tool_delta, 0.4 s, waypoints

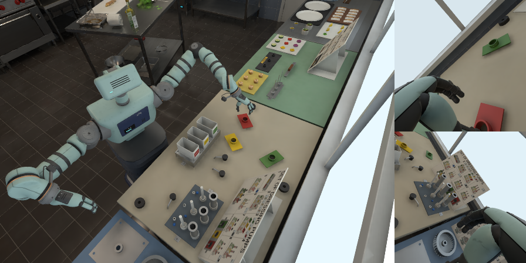R -440 717 277, 0 100 0, 98 0 -21, 64, tips 13 1 105, 20 77 105, 5 77 105. L 210 905 887, 6 100 -3, -92 7 38, 55, tips 13 -6 105, 20 -74 106, 5 -73 105. Base. Camera 1019, -5 77 64, 100 7 0

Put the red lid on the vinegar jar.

R500500500500500500501t500499500i500500500m500500500 L474494550492499493501t500500500i500501500m500501500
